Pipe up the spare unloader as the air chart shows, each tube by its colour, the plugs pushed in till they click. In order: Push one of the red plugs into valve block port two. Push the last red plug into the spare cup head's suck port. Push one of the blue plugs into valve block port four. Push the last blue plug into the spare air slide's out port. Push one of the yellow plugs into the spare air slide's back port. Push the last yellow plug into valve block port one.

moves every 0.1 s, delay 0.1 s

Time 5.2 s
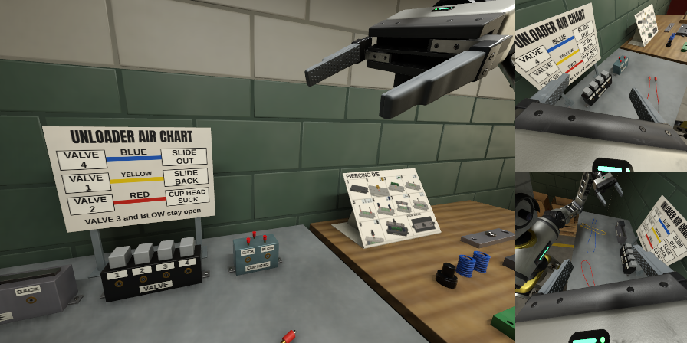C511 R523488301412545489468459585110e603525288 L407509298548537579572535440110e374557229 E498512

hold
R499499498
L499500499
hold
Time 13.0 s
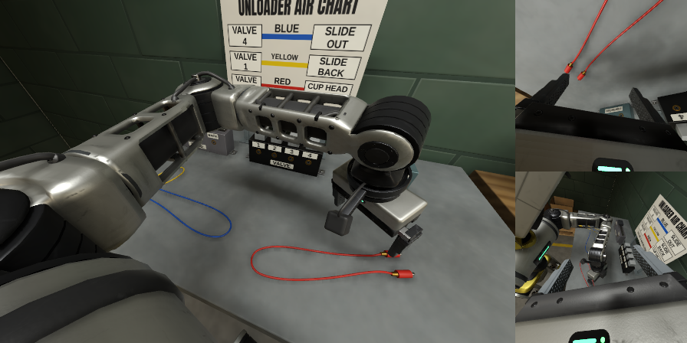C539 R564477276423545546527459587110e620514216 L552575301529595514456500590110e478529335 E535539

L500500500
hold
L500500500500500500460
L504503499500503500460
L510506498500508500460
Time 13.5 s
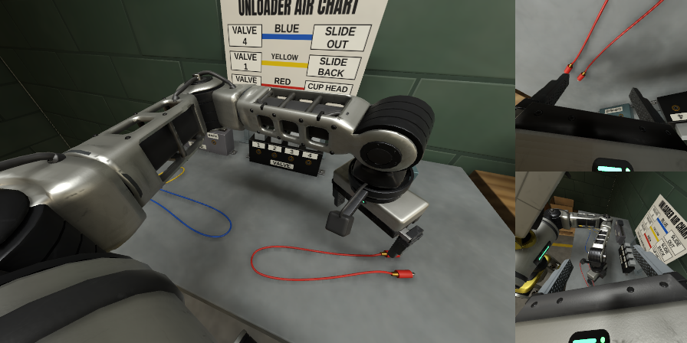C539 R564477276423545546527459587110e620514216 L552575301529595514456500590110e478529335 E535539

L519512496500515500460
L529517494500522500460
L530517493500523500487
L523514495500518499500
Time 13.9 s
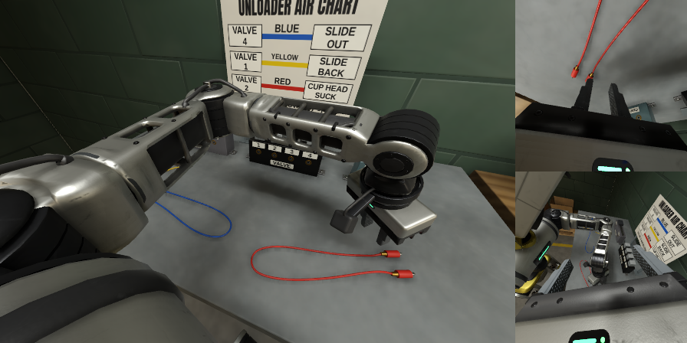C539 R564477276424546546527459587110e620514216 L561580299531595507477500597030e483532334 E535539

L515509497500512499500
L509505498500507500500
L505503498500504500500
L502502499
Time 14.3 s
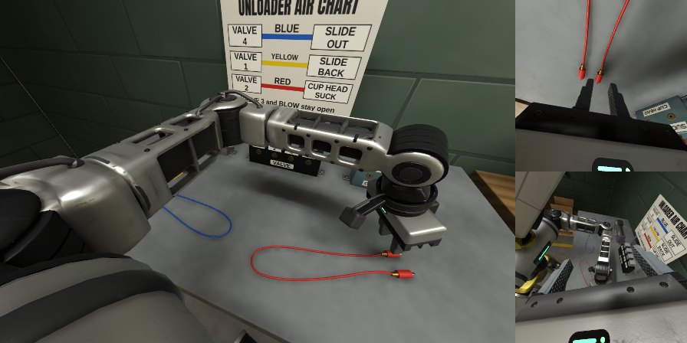C539 R564477276424545546527459587110e620514216 L568584298532595501497500600028e487536332 E535539

L501501500500501500500
hold
hold
L500501500
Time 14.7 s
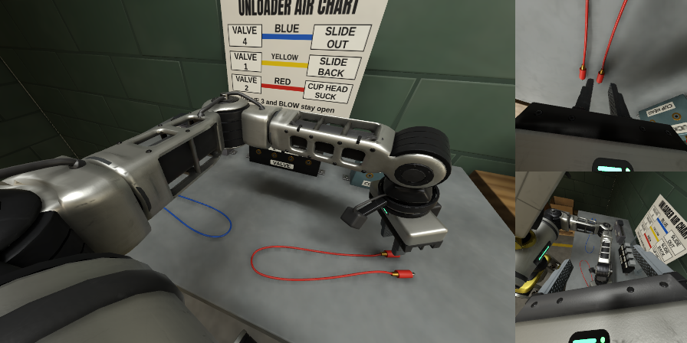C539 R564477276423545546527459587110e620514216 L569585298532595500499500600028e488536331 E535539

L502507500500501499500
L505514500
L508518501500501500500
L509519500500501500500
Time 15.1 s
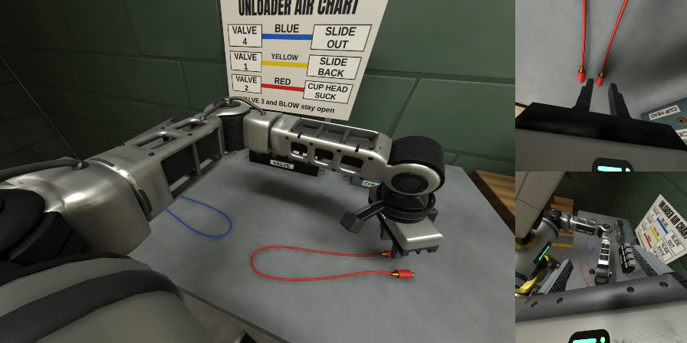C539 R564477276423545546527459587110e620514216 L570589298533595500500500600028e488538331 E535539

L506518499
L504513500
L502506500
L501502500
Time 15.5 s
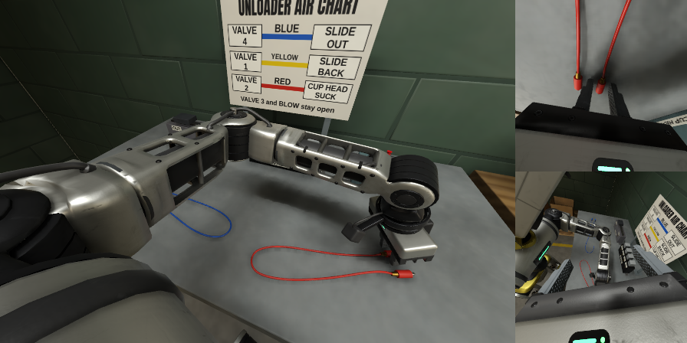C539 R564477276423545546527459587110e620514216 L573596298532595499501500600028e490542330 E535539

hold
L500500500500500500472
hold
hold
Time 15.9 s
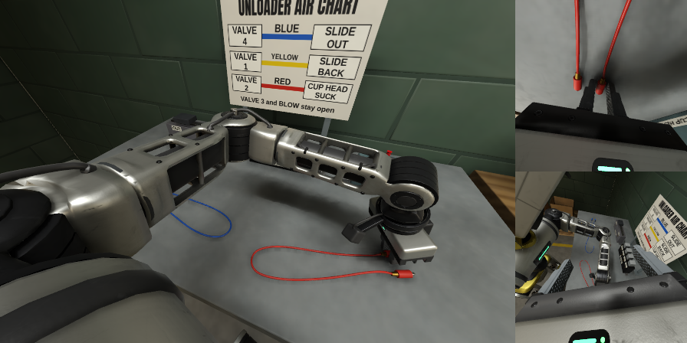C539 R564477276423545546527459587110e620514216 L573596298533595500501500600014e490542330 E535539

hold
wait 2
L500491500500499500500e500493501
L499481501500498500500e500486502
L495467506500495500500
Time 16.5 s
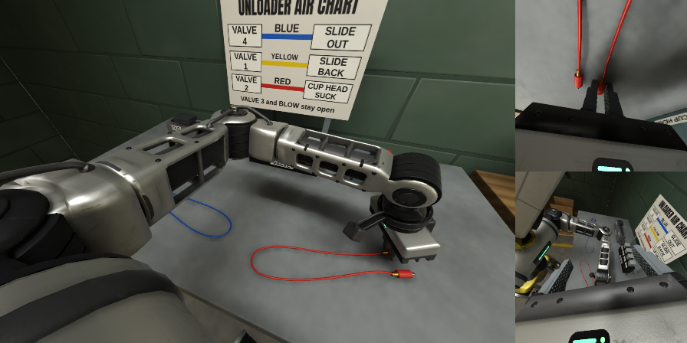C539 R564477276423545546527459587110e620514216 L573593298533594500500500600013e490541330 E535539

L488458512500490500500
L474466525500483500500
L462482536500477500500
L457493542500476500500
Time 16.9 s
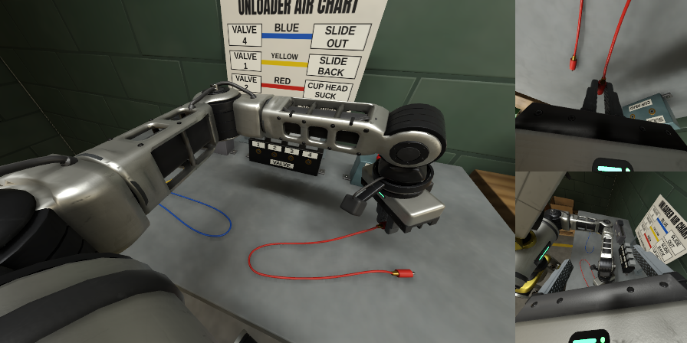C539 R564477276423545546527459587110e619514217 L565578306532594507480500598013e484532333 E535539

L455498543500477501500e454496510
L454499543499477501500e451495507
L454499543500477500500
L454500543500477500500
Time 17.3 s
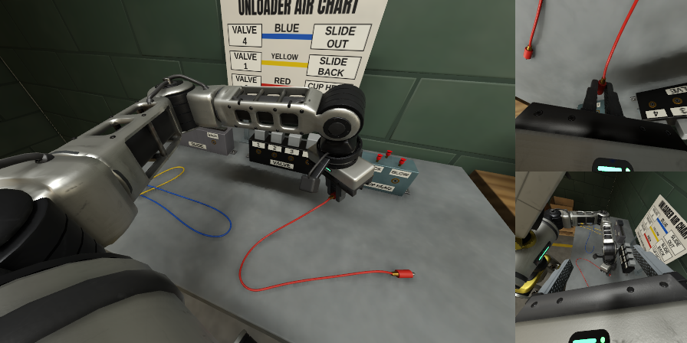C539 R564477276423545546527459587110e620514216 L544577325528594517446501584013e463531337 E535539

L455500543500477501500
L455500542500477501500
L455500542500478500500
L461505543500478500500e470500492
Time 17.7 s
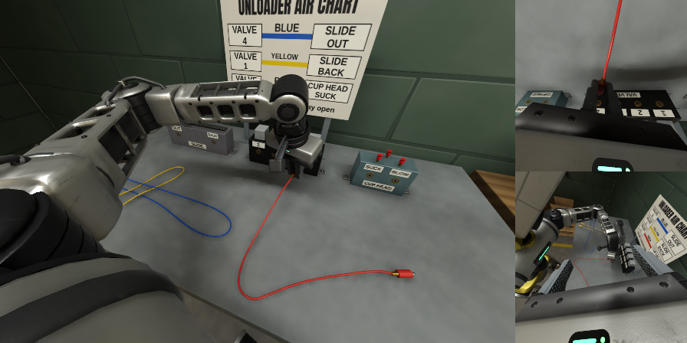C539 R564477276423545546527459587110e620514216 L524577344520595526420500561013e444532336 E535539

L470511543500480500500e482501495
L484515535501486501500
L495516525501493501500
L502511515500497500500
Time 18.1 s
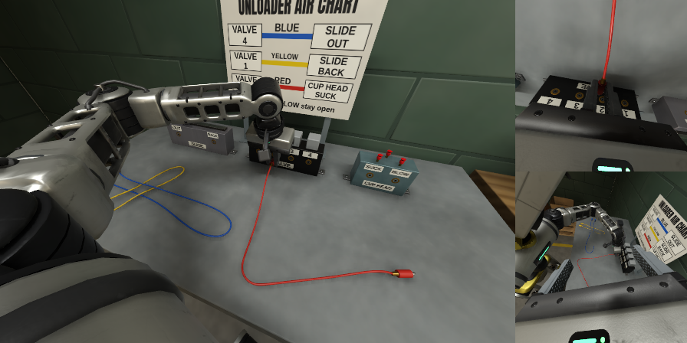C539 R564477276423545546527459587110e620514216 L513581359513595530408500539013e435533334 E535539

L502507508
L502504503
L502502501
hold
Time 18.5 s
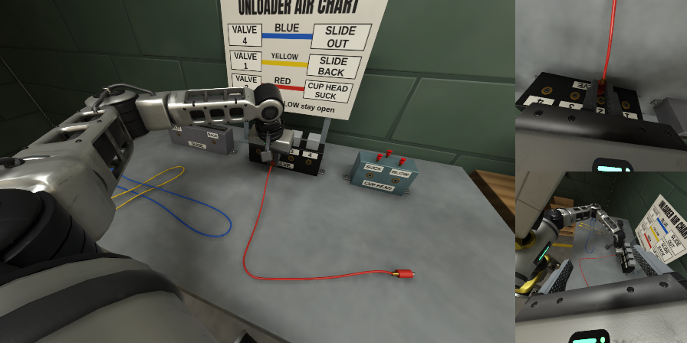C539 R564477276423545546527459587110e620514216 L514585364512595530407500537013e436534334 E535539

L500500500
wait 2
L498500505501499500500
L496500510
L497501512500499500500
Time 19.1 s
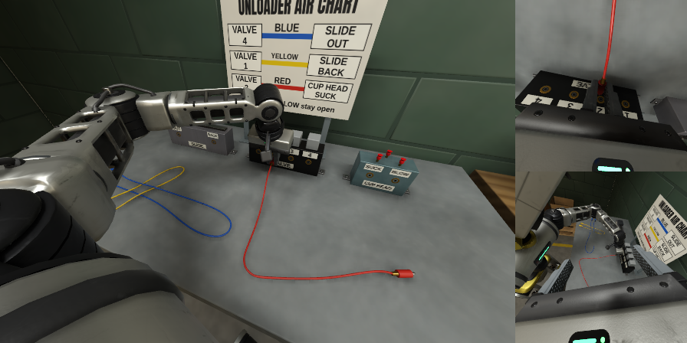C539 R564477276423545546527459587110e619514216 L513585365512594531407500536013e436534334 E535539

L500500511
L502500509
L502500507
L502500506
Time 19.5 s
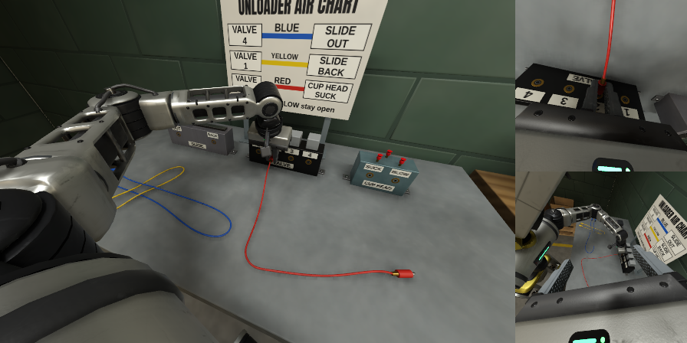C539 R564477276423545546527459587110e619514216 L513585370512595530407500536013e437535335 E535539

L502499507
L503500508
L503500509
L503500510
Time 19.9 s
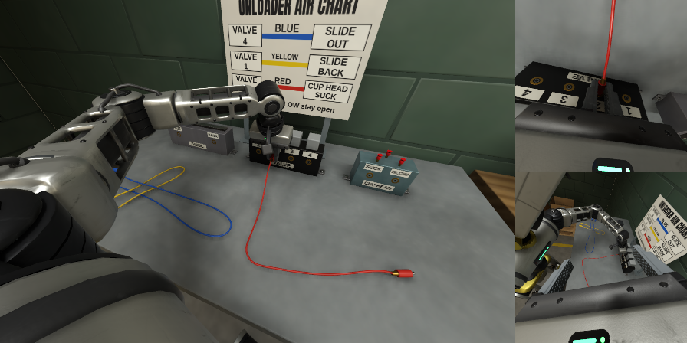C539 R564477276423545546527458587110e620514217 L514585371511595529407500536013e439535335 E535539

L503500509
L503500508
hold
hold
L501500504
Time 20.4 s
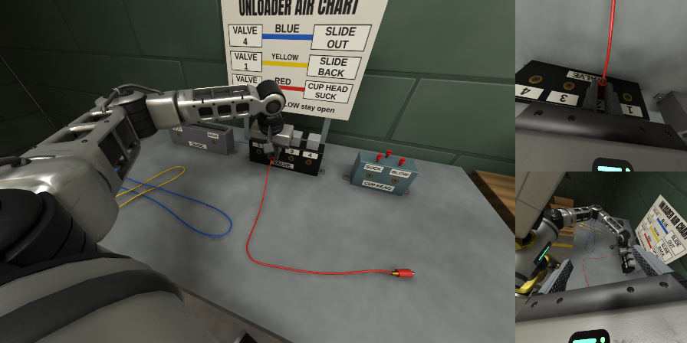C539 R564477276424545546527458587110e620514217 L514585372511595529407500536013e440535336 E535539

L500500501
L500500499
L500500498
hold
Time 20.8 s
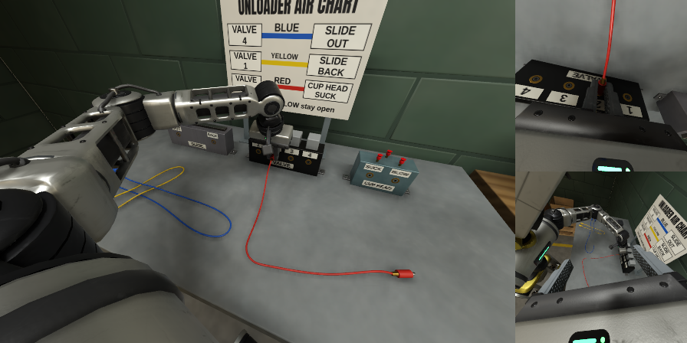C539 R564477276423545546527459587110e620514216 L514585372511594531407500536013e438535335 E535539

hold
L499500498500500500515
hold
hold
L500499500
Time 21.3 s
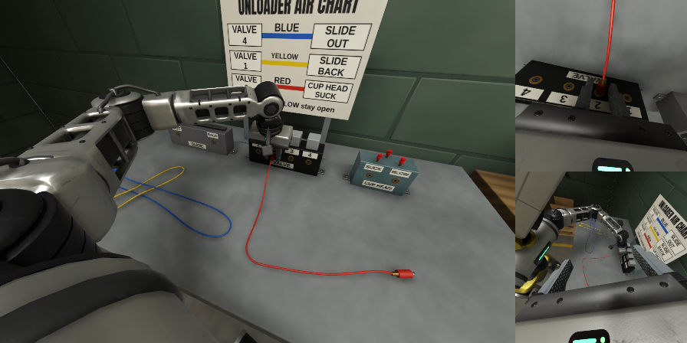C539 R564477276423545546527459587110e619514216 L514585371512594531407500536028e438535335 E535539

L500496498
L499489493500502500500
L502482482500506500500
L510478467500511500500e498489500
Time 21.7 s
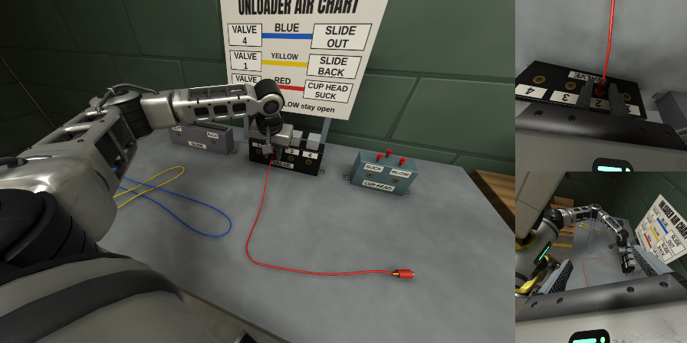C539 R564477276423545546527459587110e619514216 L514583370512594531407500537028e437534335 E535539

L520481456500516500500e506490501
L530491450500520500500e515495504
L536499449500521500500e524500506
L537501449500521500500e528501506
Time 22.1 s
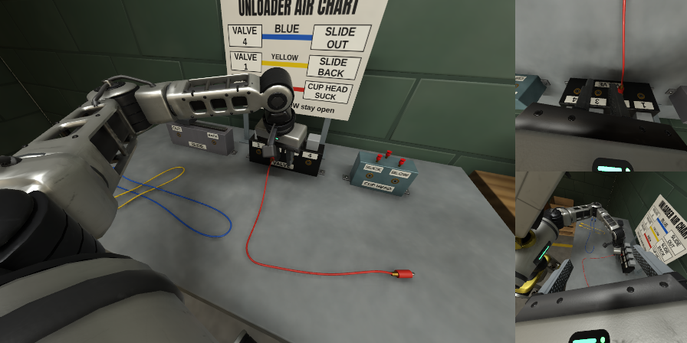C539 R564477276423545546527459587110e620514216 L522576352519594528418500557028e440531335 E535539

L537501448500521499500e534499504
L537501448500521499500
L536501449500521500500
L536501448500521500500
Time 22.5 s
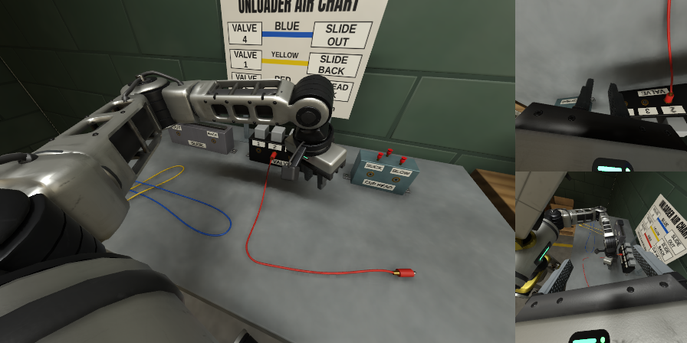C539 R564476276423546545527459587110e619513217 L539575329528594521441500580028e455530337 E535539

L536501448499521499500
L536501449499520499500e544499493
L536503450500521499500e546499489
L535506451500522499500e544502486
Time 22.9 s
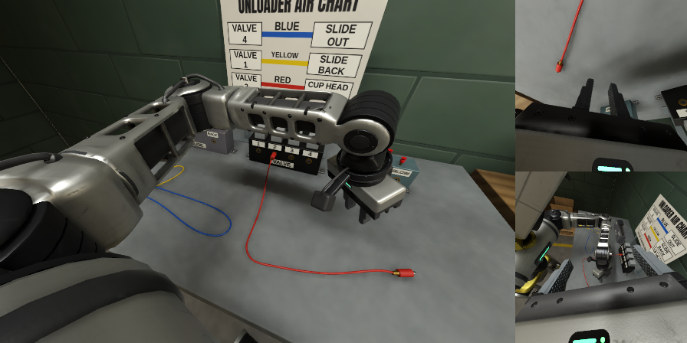C539 R564477276423546545527459587110e619513217 L555576306533594511469500595028e474530336 E535539

L529511460500518499500
L521515475500511499500
L513516487500506500500
L507513495
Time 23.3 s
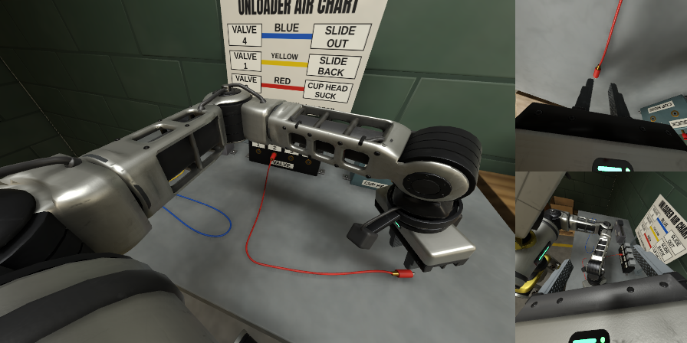C539 R564477276423545546527459587110e619514216 L568581289535593502495500600028e490533330 E535539

L503508499500501499500
L501504501
hold
hold
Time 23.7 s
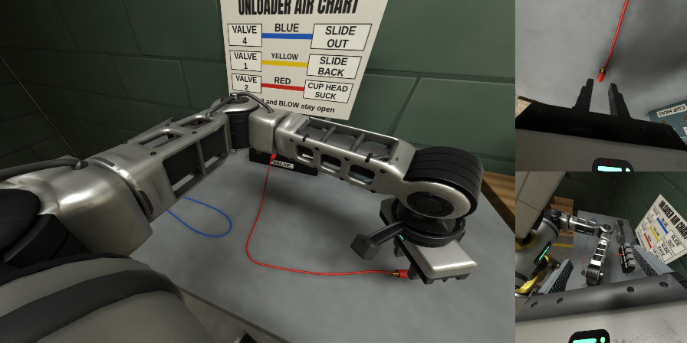C539 R564477276423545546527459587110e620514216 L570585287536593501497500600028e492535329 E535539

L500500500
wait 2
L502507500500501501500
L504514500500502501500
L506519500
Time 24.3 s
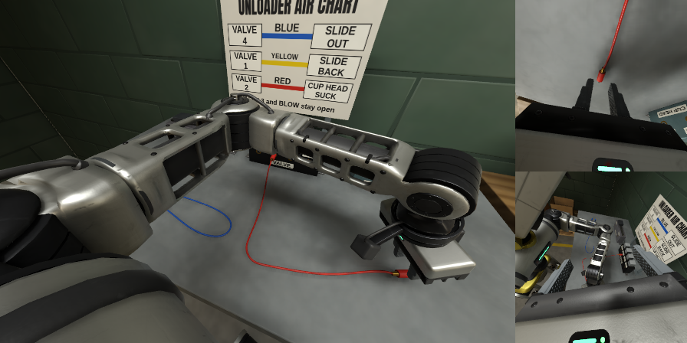C539 R564477276423545546527459587110e620514216 L570585287536593501497500600028e492536329 E535539

L506519500499501500500
L505516499
L505512500
L503507500
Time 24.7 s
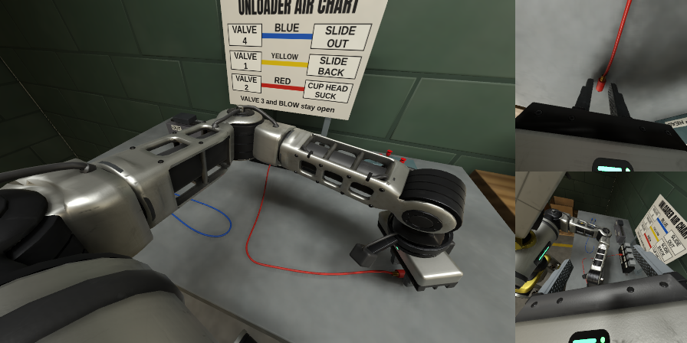C539 R564477276423545546527459587110e620514216 L573594287535594499500501600028e494541328 E535539

hold
hold
L500500500500500500472
hold
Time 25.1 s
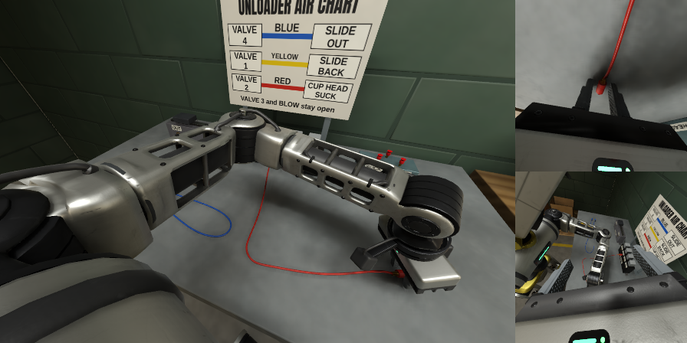C539 R564477276423545546527459587110e620514216 L574596287535594499500501600028e494542328 E535539

hold
hold
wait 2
L500492501500498500500
L500483504500495500500
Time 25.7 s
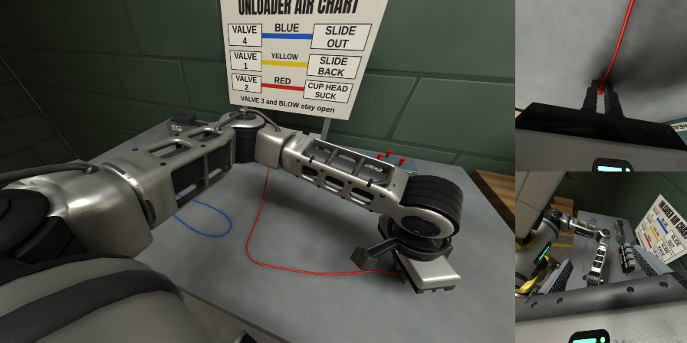C539 R564477276423545546527459587110e620514216 L573595287535594500499501600013e494542328 E535539

L501474514500487500500
L503471526500478500500e499481502
L506479540500469500500e500484501
L507490552501462500500e501490500
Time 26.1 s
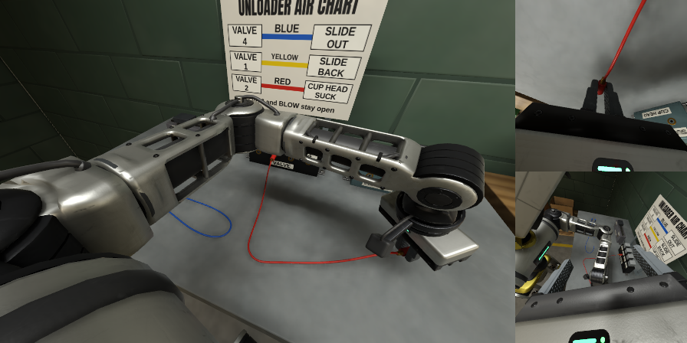C539 R564477276423545546527459587110e620514216 L575585296534594508474501596013e494537328 E535539

L508496558501460500500e504495498
L507498559500460499500e505497497
L506500554500461499500
L506502547501465500500
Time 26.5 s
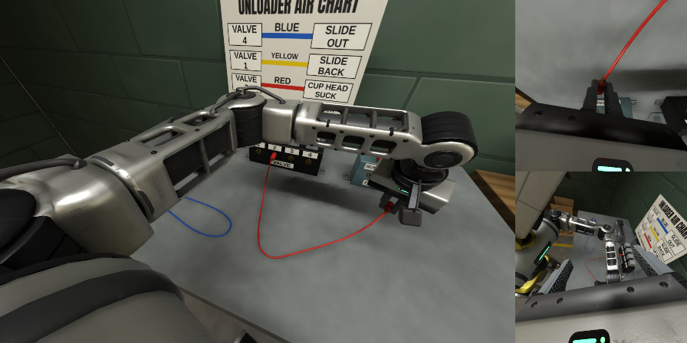C539 R564477276423546546527459587110e619514216 L577583321523594526423501563013e495533328 E535539

L506503536501477500500
L505503525501489500500
L504503516500496500500
L503503510500498500500
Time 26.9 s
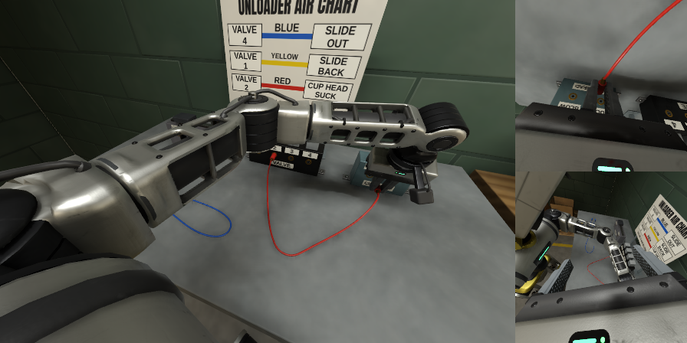C539 R564477276423545546527459587110e620514216 L580584336513594533407500537013e500533325 E535539

L502502505
L501501502
hold
hold
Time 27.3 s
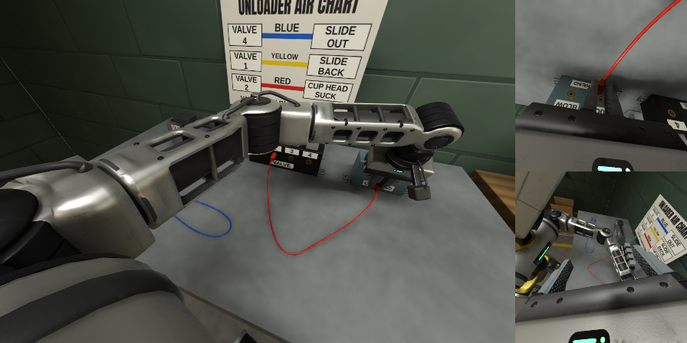C539 R564477276423545546527459587110e620514216 L580584338513594533407500536013e501534324 E535539

L499501505
L498502511
L499501513
L500500512
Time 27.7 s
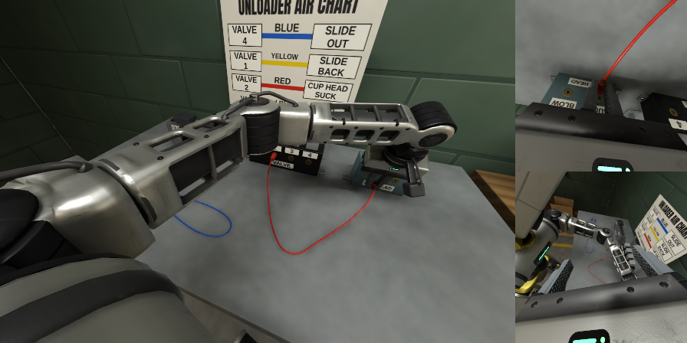C539 R564477276423545546527459587110e620514216 L580585340513594533407500536013e501534324 E535539

L502500509
L503500507
L503500506
L503500507
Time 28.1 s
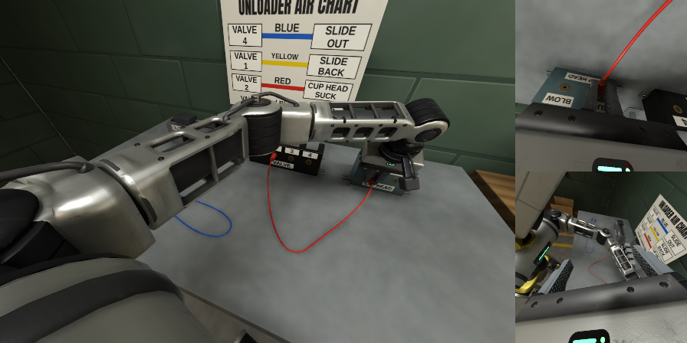C539 R564477276423545546527459587110e620514216 L580585344512594532407500536013e501535324 E535539

L504500508
L504500510
L504500510
L504500509
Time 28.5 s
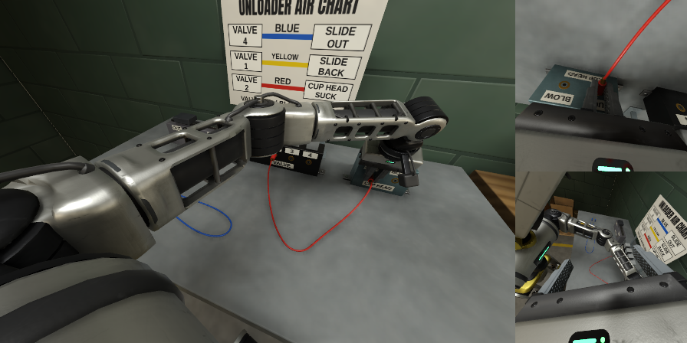C539 R564477276424545546527458587110e620514217 L581585346512594532407500536013e503535323 E535539

hold
hold
hold
L502500505
L501500501
